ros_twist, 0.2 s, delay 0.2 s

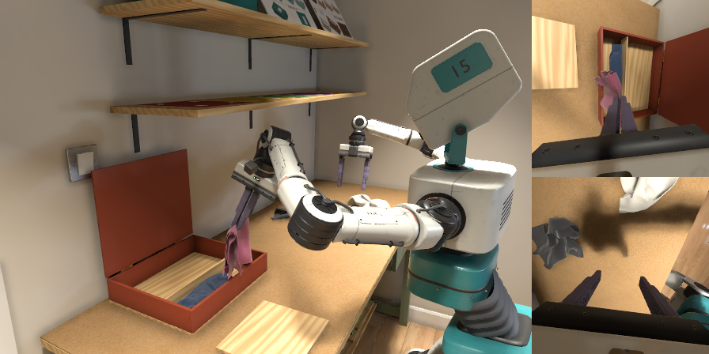R 515 -305 171, -4 24 -97, -99 -16 0, 89. L 504 383 218, 41 13 -90, 84 32 43, 5. Base. Camera -179 1092 596, 62 -75 -25, -77 -63 -1

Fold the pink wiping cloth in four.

right_twist: {linear: {x: 0.000, y: 0.000, z: 0.000}, angular: {x: 0.00, y: 0.00, z: 0.00}}
right_gripper: {position: 0.089}
left_twist: {linear: {x: 0.025, y: 0.139, z: 0.001}, angular: {x: 0.06, y: -0.16, z: -0.19}}
left_gripper: {position: 0.005}
cmd_vel: {linear: {x: 0.000, y: 0.000}, angular: {z: 0.00}}
